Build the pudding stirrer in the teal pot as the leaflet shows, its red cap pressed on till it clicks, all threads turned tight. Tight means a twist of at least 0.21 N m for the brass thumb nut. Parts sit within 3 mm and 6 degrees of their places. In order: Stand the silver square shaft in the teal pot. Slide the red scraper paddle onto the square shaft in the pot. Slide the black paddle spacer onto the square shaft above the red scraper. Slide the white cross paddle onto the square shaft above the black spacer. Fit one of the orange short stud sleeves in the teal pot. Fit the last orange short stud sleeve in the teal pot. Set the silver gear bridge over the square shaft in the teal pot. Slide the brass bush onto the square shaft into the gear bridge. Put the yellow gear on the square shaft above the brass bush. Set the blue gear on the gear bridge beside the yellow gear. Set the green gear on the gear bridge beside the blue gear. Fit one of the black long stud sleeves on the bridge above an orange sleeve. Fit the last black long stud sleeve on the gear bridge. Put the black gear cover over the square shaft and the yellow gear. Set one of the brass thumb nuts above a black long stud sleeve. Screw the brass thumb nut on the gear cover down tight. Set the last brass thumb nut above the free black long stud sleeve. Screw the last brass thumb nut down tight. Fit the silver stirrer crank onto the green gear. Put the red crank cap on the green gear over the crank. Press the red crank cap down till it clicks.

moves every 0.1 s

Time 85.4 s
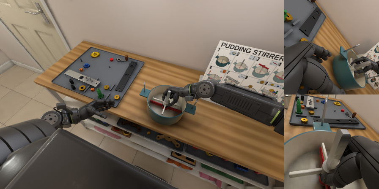C554 R531628329462590477445498584017t512520604i512560605m506538553r491536547l482535543e605569264 L467614312599503488490464407081t513510603i518411604m503410605r489410602l476412586e418607220

Rt500498500i500502500
Rt500494500i500505500m500500501r500499501l500500501
Rt500492500i500507500m500499505r500500503l501498502
Rt501494500m500498506r500499505l500499504
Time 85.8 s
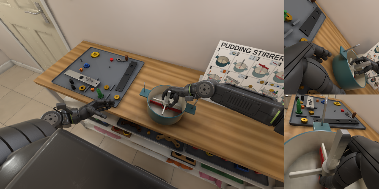C554 R531628329462590477445498584026t512513604i512566605m506537556r492536549l482533544e605568264 L467614312599503488490464407081t513510603i518411604m503410605r489410602l476412586e418607220

Rm500499506r500499503l500499503
Rm500500505r500498503
Rr500498503l500500501
R500497499l500500501
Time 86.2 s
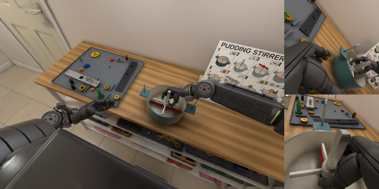C554 R531628329462590477445498584028t512511604i512568605m506536562r492533554l482533547e605568264 L467614312599503488490464407081t513510603i518411604m503410605r489410602l476412586e418607220

R500484499r500500502l500500501
R500467499l501500501e506480500
R500450499l501500501e509469499
R500441499l500500501e508464500
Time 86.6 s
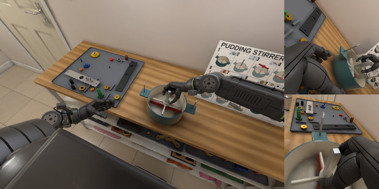C554 R531617329462590478445498584028t513511604i512568605m506536562r492533555l482533548e607563264 L467614312599503488490464407081t513510603i518411604m503410605r489410602l476412586e418607220

R500439498l500500502
R500444498
R500462498
R500481499
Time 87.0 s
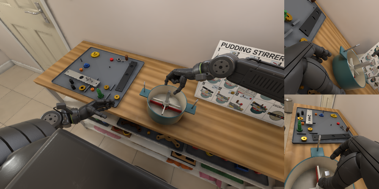C554 R531600329462590478445498584028t513511604i512568605m506536562r492533555l482533550e609552263 L467614312599503488490464407081t513510603i518411604m503410605r489410602l476412586e418607220

hold
hold
hold
B500501501
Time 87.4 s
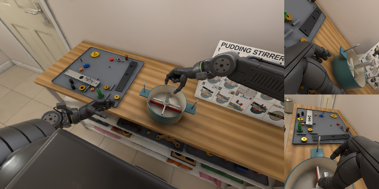C554 R531599329462590477445498584028t513511604i512568605m506536562r492533555l482533550e609552263 L467614312599503488490464407081t513510603i518411604m503410605r489410602l476412586e418607220

B503508508
B509520520
B515534534
R494501504499500500500 B519545546
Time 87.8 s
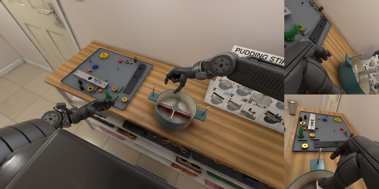C554 R530599330462590478445498584028t513511604i512568605m506536562r492533555l482533550e609552261 L466614312599504488490464407081t513510603i518411604m503410605r489410602l476412586e418607221

B521553554
B522556556
B521553554
R501498496 B519546548
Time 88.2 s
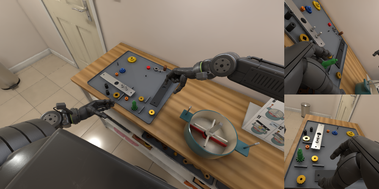C554 R531599329462589477445499584028t513511604i512568605m506536562r492533555l482533550e612552258 L467614311599503488490464407081t513510603i518411604m503410605r489410602l476412586e420607218

B515536538
B510524524
hold
hold
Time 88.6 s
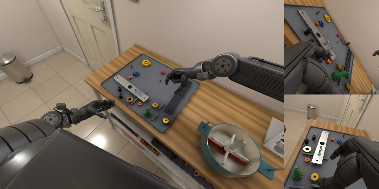C554 R532599328462590477445499584028t513511604i512568605m506536562r492533555l482533550e611552261 L468614311599503488490464407081t513510603i518411604m503410605r489410602l476412586e419607218

hold
hold
hold
hold
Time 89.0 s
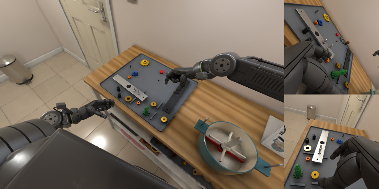C554 R531599329462589477445498584028t513511604i512568605m506536562r492533555l482533550e609552263 L467614312599503488490464407081t513510603i518411604m503410605r489410602l476412586e418607220

hold
hold
hold
hold
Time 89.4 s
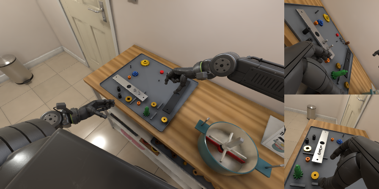C554 R531599329462589477445498584028t513511604i512568605m506536562r492533555l482533550e609552263 L467614312599503488490464407081t513510603i518411604m503410605r489410602l476412586e417607220

hold
R498500500t500501500i500499500
R489499501501503497500t500505500i500495500
R477500502503506494500
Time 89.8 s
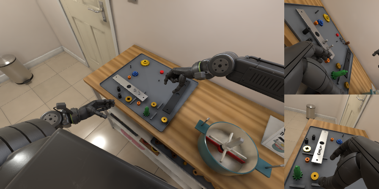C554 R529599330463590478447499585025t513514604i512565605m506536562r492533555l482533550e608552264 L467614312599503488490464407081t513510603i518411604m503410605r489410602l476412586e417607220

R462503504504509492500t500505500i501495500
R453509506505510491500t500504500i501495500
R452522507504510492500
R456535506503509493500t501508498i501491498m500500499r500501499l500500498
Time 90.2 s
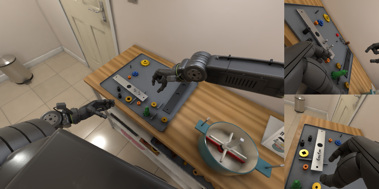C554 R515604332470594486457500590017t513518604i513559605m506536562r492533555l482533550e598544273 L467614312599503488490464407081t513510603i518411604m503410605r489410602l476412586e418607220

R461544505503508494500t500501500i500498500m500500501r500500501l501500500e461515526
R464548504503507494500i500502500r500500501
R465549504503506494500i499504501l500500501
R466548505502506495500
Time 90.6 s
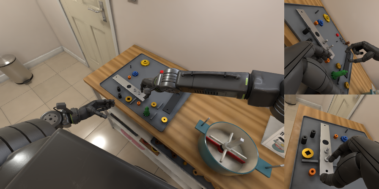C554 R502621334476597491464500593016t513519604i513559605m506536563r492534556l482533550e585551281 L467614312599503488490464407081t513510603i518411604m503410605r489410602l476412586e418607220

R475545503502505496500
R485539501e476528506
R494526499e489517501
Re494508501
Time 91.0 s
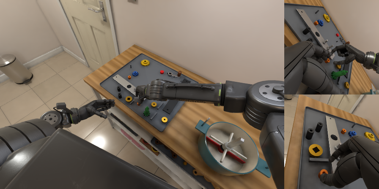C554 R497633335479597493467500594017t513519604i513560605m506536563r492534556l482533550e576561283 L467614312599503488490464407081t513510603i518411604m503410605r489410602l476412586e418607219

hold
hold
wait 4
R502499499
hold
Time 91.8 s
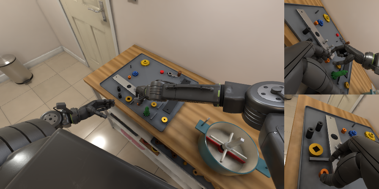C554 R497633335479597493467500594017t513519604i513560605m506536563r492534556l482533550e576562283 L467614312599503488490464407081t513510603i518411604m503410605r489410602l476412586e418607220

hold
hold
R501504499
R501509499
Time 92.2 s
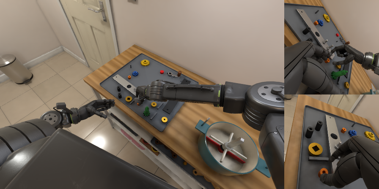C554 R497634336479597493467500594017t513519604i513560605m506536563r492534556l482533550e576562283 L467614312599503488490464407081t513510603i518411604m503410605r489410602l476412586e418607220

R501514499
R501516499
R501515499
R501512498500500499500e498513497
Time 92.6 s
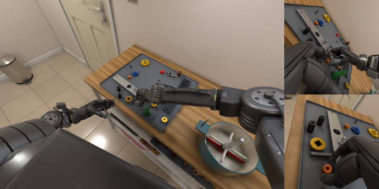C554 R497640335479597493467500594017t513519604i513560605m506536563r492534556l482533550e575567283 L467614312599503488490464407081t513510603i518411604m503410605r489410602l476412586e418607220

R500508498e500513496
R501505499e501512496
hold
R501500499
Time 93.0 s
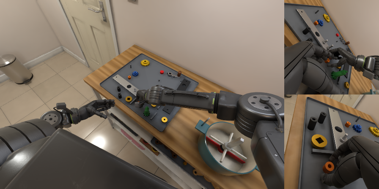C554 R497641336479598492467500594017t513519604i513560605m506536563r492534556l482533550e575570282 L467614312599503488490464407081t513510603i518411604m503410605r489410602l476412586e418607220

hold
Rt500503500i500497500
Rt500506500i500494500
hold
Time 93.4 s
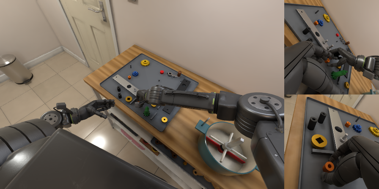C554 R497641335479598493467500594011t513523605i513556606m506536563r492534556l482533550e575570282 L467614312599503488490464407081t513510603i518411604m503410605r489410602l476412586e418607220

Rt500505500i500494500
Rt500504500i501494500
Rt500504500i501494500
Rt500503499i501496499m500500499
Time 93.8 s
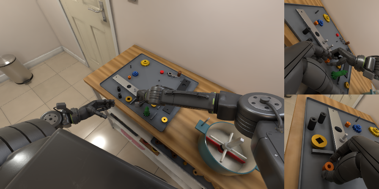C554 R497641336479598493467500594006t513525605i513552606m506536563r492534556l482533550e575570282 L467614312599503488490464407081t513510603i518411604m503410605r489410602l476412586e418607220

Rt500508497i501492497m500500498r500500498l500500498
Rt501511496i502490496m500500497l501500498
Rm500500497r500500497l501500498
R500497499t501511497i501489497m500500497l501500498
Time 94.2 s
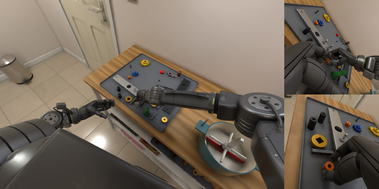C554 R497641335479598492467500594005t513527604i514551605m506537559r492534553l483533548e575570282 L467614312599503488490464407081t513510603i518411604m503410605r489410602l476412586e418607220

R500488499m500500497r500500498
R501475499r500500498l500500498
R502459500500502500500i502489496m500500497r500500498l500500498
R504447501500505501500e511467503
